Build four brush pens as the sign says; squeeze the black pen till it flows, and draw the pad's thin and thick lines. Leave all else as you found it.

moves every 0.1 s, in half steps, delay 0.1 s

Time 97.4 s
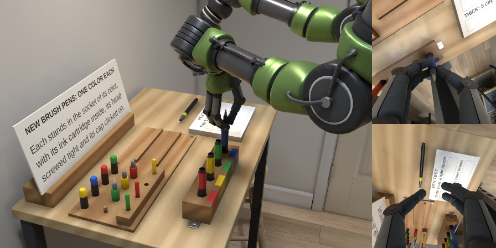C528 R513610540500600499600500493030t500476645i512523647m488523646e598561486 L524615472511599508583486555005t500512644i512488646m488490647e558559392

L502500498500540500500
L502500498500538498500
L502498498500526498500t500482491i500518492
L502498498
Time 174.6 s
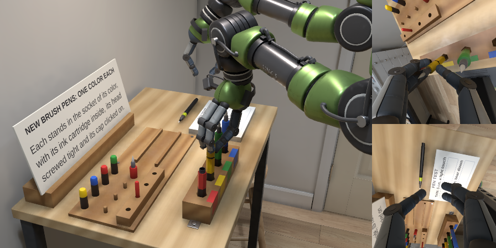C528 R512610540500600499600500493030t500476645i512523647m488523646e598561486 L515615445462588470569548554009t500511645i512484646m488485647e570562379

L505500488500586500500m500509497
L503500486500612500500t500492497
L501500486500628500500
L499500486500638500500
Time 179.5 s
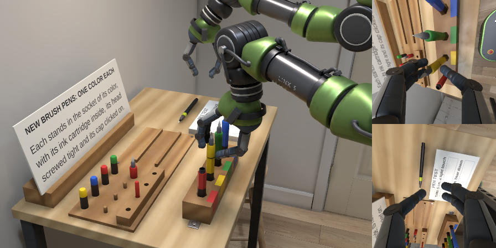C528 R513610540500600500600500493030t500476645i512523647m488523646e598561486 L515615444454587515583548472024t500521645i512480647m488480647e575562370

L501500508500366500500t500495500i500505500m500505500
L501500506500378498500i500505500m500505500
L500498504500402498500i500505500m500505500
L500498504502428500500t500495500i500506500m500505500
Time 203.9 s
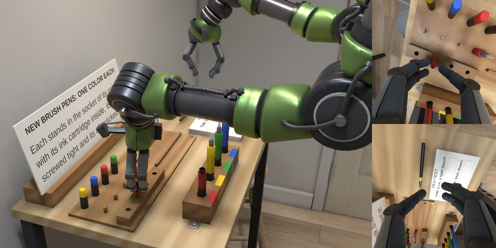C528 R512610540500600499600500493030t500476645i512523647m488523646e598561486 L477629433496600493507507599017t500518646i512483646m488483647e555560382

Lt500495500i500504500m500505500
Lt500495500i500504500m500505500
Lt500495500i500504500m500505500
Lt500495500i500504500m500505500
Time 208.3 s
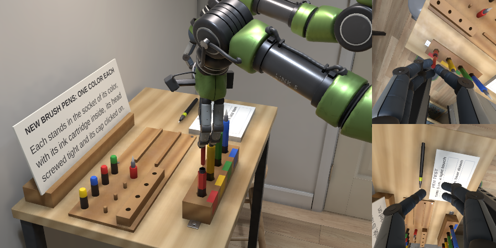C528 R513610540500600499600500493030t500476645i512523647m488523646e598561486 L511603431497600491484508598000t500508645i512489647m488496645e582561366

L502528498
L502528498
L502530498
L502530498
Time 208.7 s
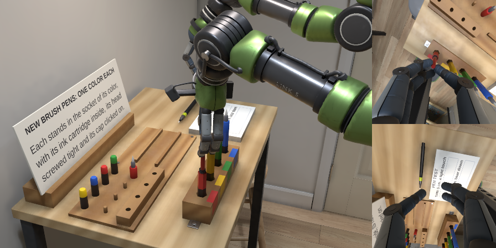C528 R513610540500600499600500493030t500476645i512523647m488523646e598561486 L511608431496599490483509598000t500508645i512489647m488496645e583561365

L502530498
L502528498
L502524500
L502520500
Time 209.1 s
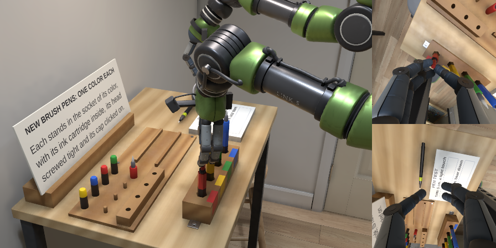C528 R512610540500600499600500493030t500476645i512523647m488523646e598561486 L511614431496599490483509598000t500508645i512489647m488496645e583561365

L502512498
L502506498
hold
hold
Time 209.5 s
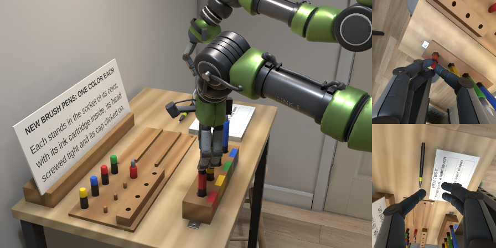C528 R513610540500600499600500493030t500476645i512523647m488523646e598561486 L511616431496599490483509598000t500508645i512489647m488496645e583561365

hold
Lt500498499i500503499
L502500498t500501500i500501500
Lt500502500i500498500m500498500
L502498498t500503500i500497500m500497500
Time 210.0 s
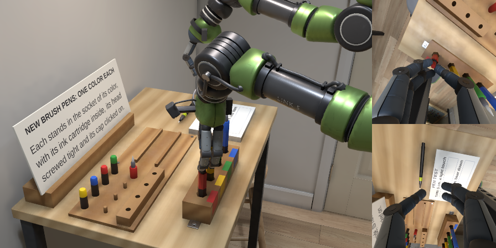C528 R512610540500600499600500493030t500476645i512523647m488523646e598561486 L511616431496599490483509598000t500509646i512488647m488496645e583561365

Lt500503500i500496500m500495500
L500494498t500507500i500493500m500491501
L500482500i500496500m500491501
L498470502t500504500i500500499m500494501
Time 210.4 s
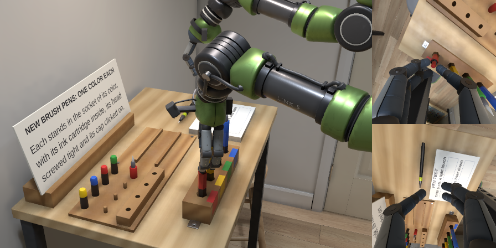C528 R513610540500600499600500493030t500476645i512523647m488523646e598561486 L511615431496599490483509598013t500515646i512483647m488488646e583561365

L481462512500500498500t500506500i500497500m500492501
L459464526502498498500i500497500
L434488544502494498500
L421516555504492498500
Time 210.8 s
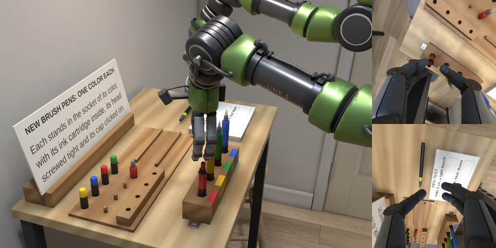C528 R513610540500600500600500493030t500476645i512523647m488523646e598561486 L504609435497600491482508598023t500521646i512480647m488481647e577562370

L412534560504492498500
L410538560504492498500
L410538560504492498500
L410538558504492498500
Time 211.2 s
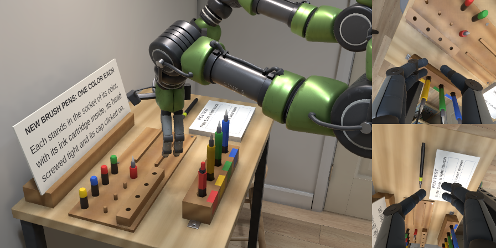C528 R512610540500600500600500493030t500476645i512523647m488523646e598561486 L488616446500600493477507597024t500521646i512480647m488480647e562561382

L415538557506492499500
L421536553506492499500
L438528543
L457518528502496500500
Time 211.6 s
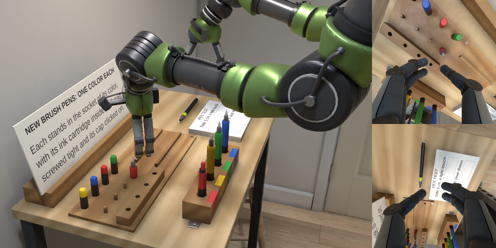C528 R512610540500600500600500493030t500476645i512523647m488523646e598561486 L474622455502600495473505596024t500521646i512480647m488480647e550558390

L479508514
hold
hold
hold
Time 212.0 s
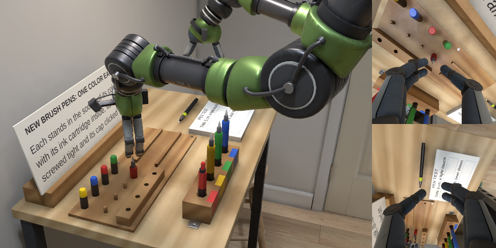C528 R513610540500600499600500493030t500476645i512523647m488523646e598561486 L470624458502600496472504596024t500521646i512480647m488480647e544555394

hold
hold
hold
L500510498
L502522498
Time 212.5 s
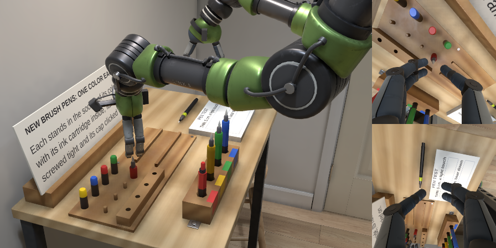C528 R512610540500600499600500493030t500476645i512523647m488523646e598561486 L470624458502600496472504596024t500521646i512480647m488480647e544555394

L502538498502500502500
L500548498
L500548498
L500542498
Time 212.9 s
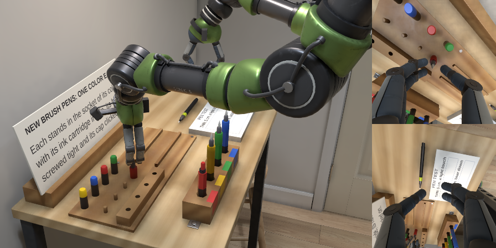C528 R513610540500600499600500493030t500476645i512523647m488523646e598561486 L470632458501600497472504596024t500521646i512480647m488480647e543554395

L500530498
L502522498
L502512498
hold
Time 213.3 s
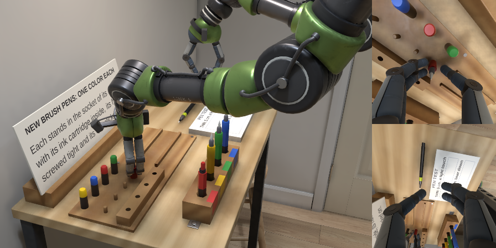C528 R512610540500600499600500493030t500476645i512523647m488523646e598561486 L470637458501600497472504596024t500521646i512480647m488480647e541554396

hold
Lt500495500i500505500m500505500
Li500506500m500506500
Lt500495500i500506500m500506500
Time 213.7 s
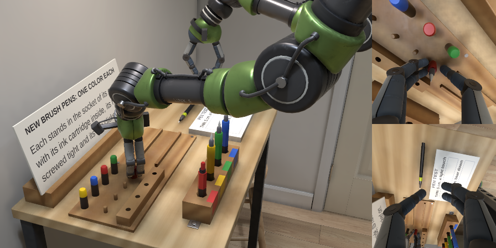C528 R513610540500600499600500493030t500476645i512523647m488523646e598561486 L470638458501600497472503596017t500518646i512483647m488483647e541554396

Lt500494500i500506500m500506500
Lt500495500i500506500m500506500
Lt500494500i500506500m500506500
Lt500498499i500502499m500502499
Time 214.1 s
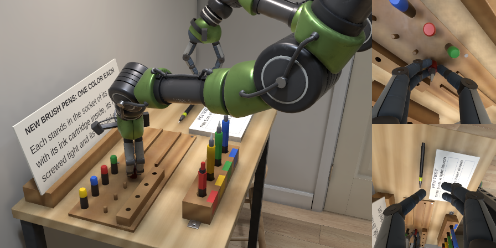C528 R513610540500600499600500493030t500476645i512523647m488523646e598561486 L470638458501600497472503596008t500514646i512488647m488488648e541554396

Lt500495498i500504498m500504498
Lt500492496i500506497m500506497
Lt500490496i500507497m500507497
Lt500491496m500507497
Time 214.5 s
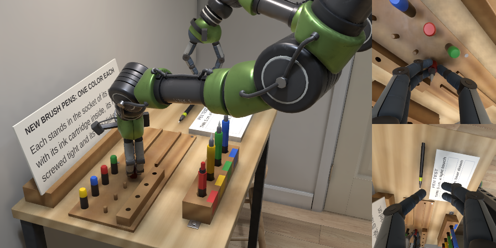C528 R512610540500600499600500493030t500476645i512523647m488523646e598561486 L470638458501600497472503596006t500512645i512489647m488489647e541554396

Li500507497m500508497
hold
hold
hold
hold
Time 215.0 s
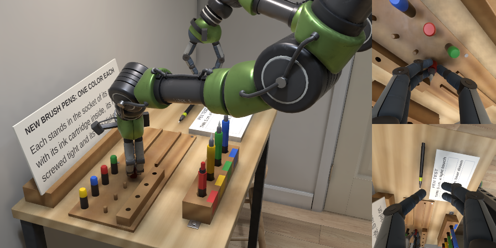C528 R513610540500600499600500493030t500476645i512523647m488523646e598561486 L470638458501600497472503596006t500512645i512489647m488489647e541554396

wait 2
L502484498
L502470498
L502448498
L504432496
L511410493500498500500
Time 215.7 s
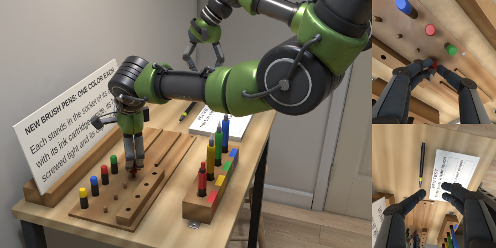C528 R512610540500600499600500493030t500476645i512523647m488523646e598561486 L470633458501600497472503596006t500512645i512489647m488489647e543554395

L522400482500492500500
L547412464500484500500
L571432446500476498500
L588452434500472498500
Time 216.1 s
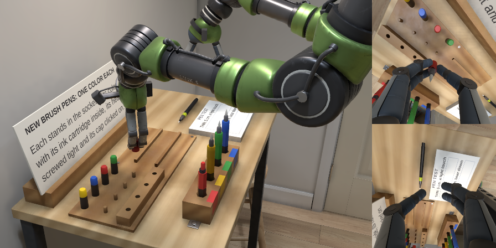C528 R512610540500600499600500493030t500476645i512523647m488523646e598561486 L475615455500600497466503594006t500512645i512489647m488489647e553559387

L595460430500470500500
L597466428500468500500
L595468430500468500500
L592474432500472498500
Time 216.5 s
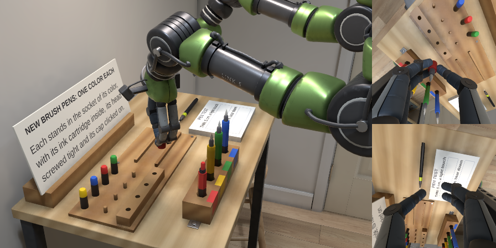C528 R513610540500600499600500493030t500476645i512523647m488523646e598561486 L492608442501600498449502586006t500512645i512489647m488489647e571562375

L586480435498478498500
L569490448
L549498464
L526500480500498500500
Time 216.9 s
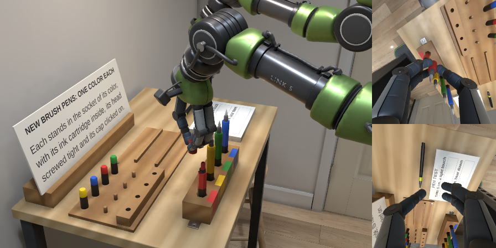C528 R513610540500600499600500493030t500476645i512523647m488523646e598561486 L506605432502600498438503579006t500512645i512489647m488489647e583561365

L511500491
hold
hold
hold
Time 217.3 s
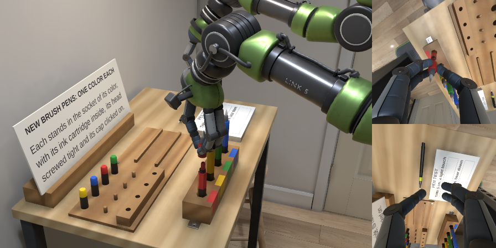C528 R512610540500600499600500493030t500476645i512523647m488523646e598561486 L508605430502600498438503578006t500512645i512489647m488489647e585561363

hold
hold
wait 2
L502508500498502498500t500490496i500508497m500510496
L504516502496502496500i500509497
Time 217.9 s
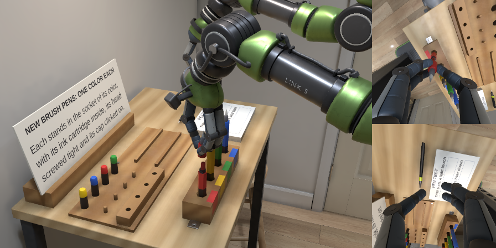C528 R513610540500600499600500493030t500476645i512523647m488523646e598561486 L508605430502600497438503579006t500512645i512489647m488489647e585561364

L504526502497500494500
L504532500
L502532498
L502528498
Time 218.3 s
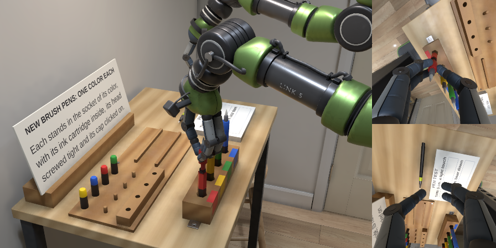C528 R512610540500600499600500493030t500476645i512523647m488523646e598561486 L509611431505600496438506578005t500512645i512489647m488489647e584561364

L502522498
L502516498500504500500
L502508498500514500500
L502506498500530500500
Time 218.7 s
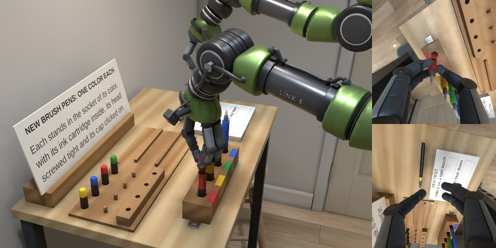C528 R513610540500600500600500493030t500476645i512523647m488523646e598561486 L509613431505600496441506580005t500512645i512490647m488489647e583561365

L504506498500554500500
L504502500500578500500
L504500498500600500500
L504500498500616500500
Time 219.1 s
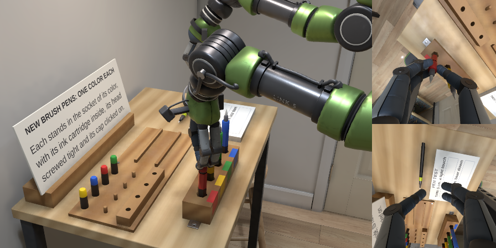C528 R512610540500600499600500493030t500476645i512523647m488523646e598561486 L509614431502600493480507598005t500512645i512490647m488489647e582561367

L504500498500624500500
L506500499502626498500
L504500498502616498500
L504500498500602498500t500493497i500507497m500507497
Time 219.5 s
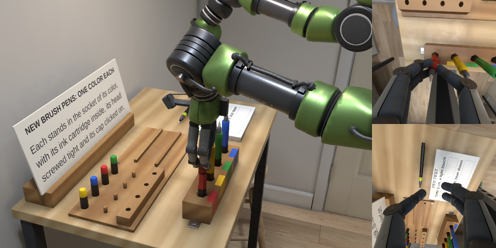C528 R512610540500600499600500493030t500476645i512523647m488523646e598561486 L509614430497600494552507585005t500512645i512490647m488489647e575562372

L504500498500580498500t500498499i500502499m500502499
L504500498500556498500t500501500i500499500m500499500
L502500498500530500500t500502500i500498500m500498500
L502500498498510504500t500503500i500497500m500497500
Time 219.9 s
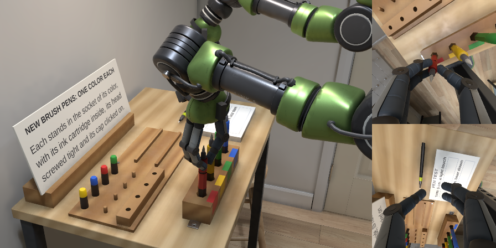C528 R512610540500600499600500493030t500476645i512523647m488523646e598561486 L510614430495600496581506559009t500514645i512488647m488488647e570562375

L504500500491498515500t500504500i500496500m500496500
L506500501484492525500t500496500i500501500m500499500
L506500503475488534500t500496500i500501500
L506500503470486540500t500496500i500501500
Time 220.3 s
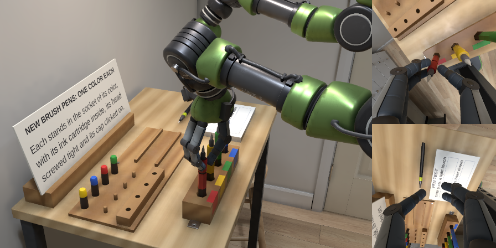C528 R512610540500600500600500493030t500476645i512523647m488523646e598561486 L510614430486598488578518560011t500514645i512486647m488486647e572562374

L506502503469486537500t500500499i500502500
L506502505473490534500t500497498i500505498m500504498
L504500502484506523500t500493497i500508497m500508497
L504500498493526511500t500490496i500509496m500509496
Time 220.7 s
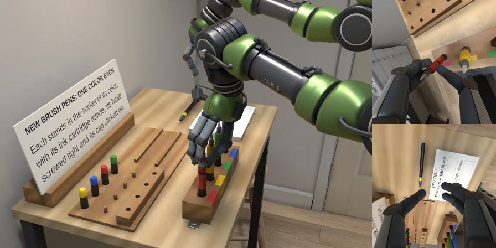C528 R513610540500600499600500493030t500476645i512523647m488523646e598561486 L510615431465588469567547558008t500512644i512487647m488486646e574562372

L505500492498554504500t500491497m500508497
L505500488500580500500i500509496
L505500486500604500500
L503500486500620500500m500508497
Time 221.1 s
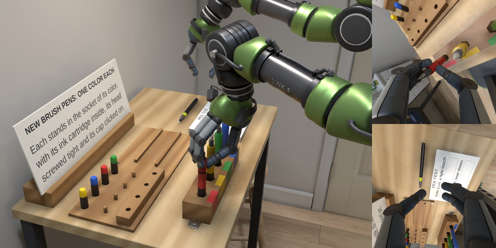C528 R513610540500600499600500493030t500476645i512523647m488523646e598561486 L510615430455587483582548530007t500511644i512487647m488487646e576562369

L499500488500628500500
L497500490500632500500
L497500490500632500500
L495500491500632500500
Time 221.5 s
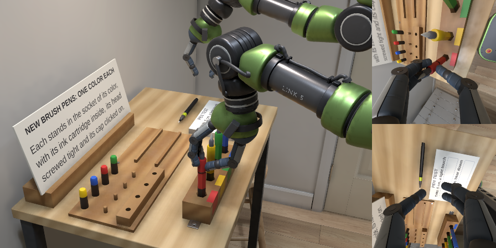C528 R513610540500600499600500493030t500476645i512523647m488523646e598561486 L510615429456588521579548463007t500511644i512487647m488487646e582561364

L495500493500632502500
L492500495500632502500
L492500497500632502500
L490500499500632500500
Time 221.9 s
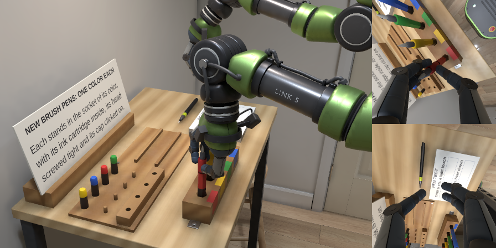C528 R512610540500600500600500493030t500476645i512523647m488523646e598561486 L509615428486588546527548417007t500511644i512487647m488487646e583561366

L490500501500632500500
L490498505502632502500
L491498507502634502500
L495500508500632500500
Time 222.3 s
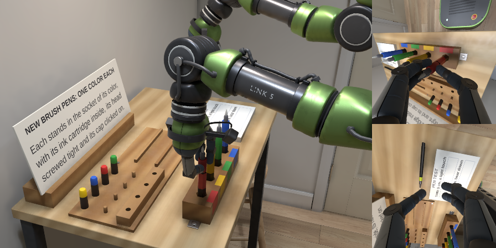C528 R512610540500600500600500493030t500476645i512523647m488523646e598561486 L508615429529587539449549429007t500511644i512487647m488487646e574562373

L497500508500622500500
L499500508500606500500t500495498i500507497m500506498
L499498506502580500500t500498499i500502499m500502499
L502498504502554500500t500501500i500499500m500499500
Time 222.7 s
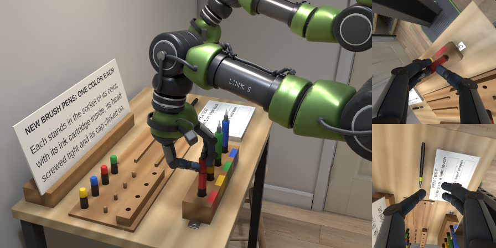C528 R512610540500600500600500493030t500476645i512523647m488523646e598561486 L507615430547588512415548477008t500512644i512487647m488486646e567562377

L502498498502516500500t500502500i500498500m500498500
L502498496500482500500t500503500i500497500m500497500
L503498492500446500500t500504500i500496499m500496499
L505498490500420500500t500507501i500494499m500495500
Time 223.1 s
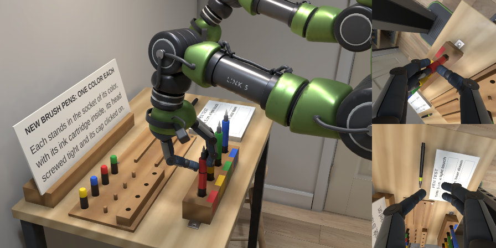C528 R513610540500600499600500493030t500476645i512523647m488523646e598561486 L508615430546588514416548474014t500515644i512484647m488483646e567562377

L507498489500396500500t500507501i500496500
L509498491500380500500t500504501m500498500
L511500491500372500500
L511500493500368500500
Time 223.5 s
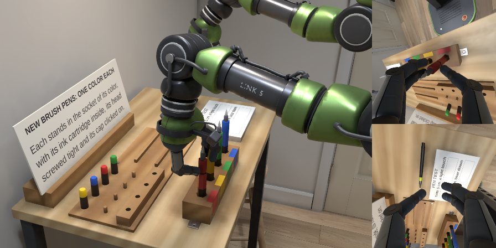C528 R513610540500600499600500493030t500476645i512523647m488523646e598561486 L509615429526587541453549426024t500521645i512480647m488480646e575562372

L510500495500368500500
L512498499500368500500
L512500501500368500500
L512500503500368500500
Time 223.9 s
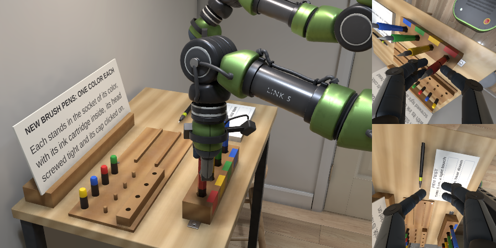C528 R513610540500600499600500493030t500476645i512523647m488523646e598561486 L510615429487587547523549416024t500521645i512480647m488480646e582561366

L510500503500368500500
L508498505500368500500
L507500507500368500500
L505500509500368500500
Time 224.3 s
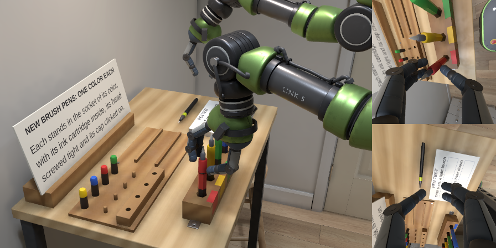C528 R513610540500600500600500493030t500476645i512523647m488523646e598561486 L510615430456587522577549460024t500521645i512480647m488480646e582561364

L503500508500368500500
L501498508502370500500t500497501i500505500m500503501
L501498506502380498500t500496501m500504501
L499498506502394498500t500495500i500506500m500504500
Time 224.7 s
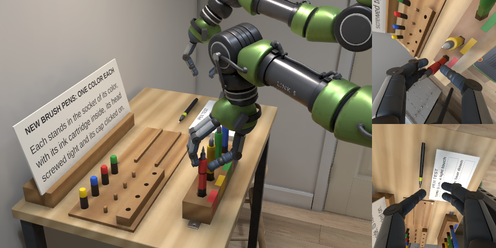C528 R512610540500600500600500493030t500476645i512523647m488523646e598561486 L510615431454587484583549528019t500519646i512483647m488482647e577562368

L500498504500418500500t500494500i500506500m500506500
L500500502500444500500t500494500i500506500m500506500
L502498500500470500500t500499500i500506500m500501500
Li500506499
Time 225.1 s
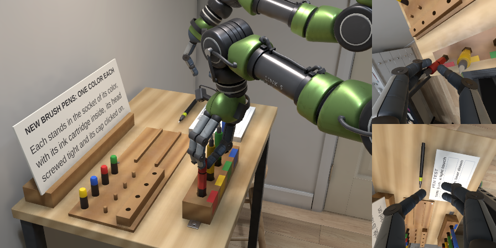C528 R512610540500600499600500493030t500476645i512523647m488523646e598561486 L510615431464587468566549557012t500515646i512488647m488484648e574562372

Li500507499
Lt500496499i500502499m500503499
Lt500492497i500504498m500506498
Lt500488496i500506497m500509497
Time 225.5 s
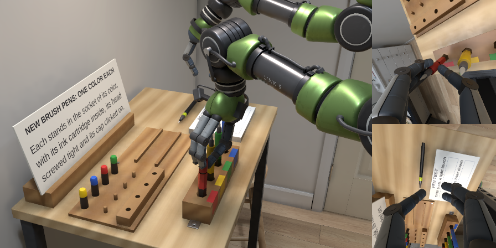C528 R513610540500600499600500493030t500476645i512523647m488523646e598561486 L510615431465587467564549559011t500515646i512490647m488484647e573562373

L500500496502512500500t500489496i500508497m500510497
L501500492502530502500t500492497i500506498m500508497
L503500490502556502500m500509497
L505500488500580502500
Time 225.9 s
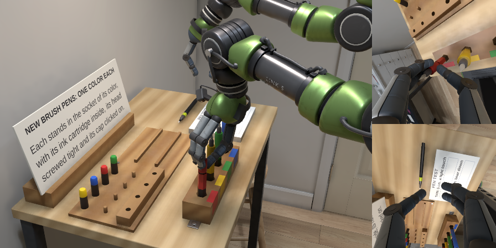C528 R513610540500600499600500493030t500476645i512523647m488523646e598561486 L510615431459587474573548548008t500513645i512491647m488485647e575562370

L505500488500604500500
L503500486498620500500
L501500486500628500500
L499500488500632502500
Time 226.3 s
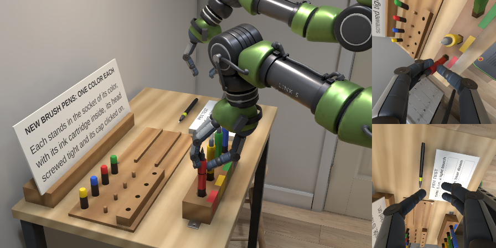C528 R513610540500600499600500493030t500476645i512523647m488523646e598561486 L510615429452587507587548489008t500513645i512491647m488485647e581561365

L497502490500632502500
L495500491500632502500
L495500491498632502500
L493500493498632502500
